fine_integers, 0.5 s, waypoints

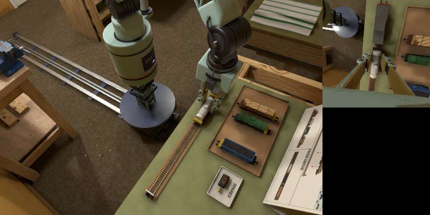R 663 -257 45, -10 0 -100, 100 0 -10, 33. Camera 849 -725 760, -39 41 -82, 82 56 -11
66251,-25747,4462,-21710,-21759,1054,3338

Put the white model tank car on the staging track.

66038,-25764,4351,-22129,-22119,300,2881
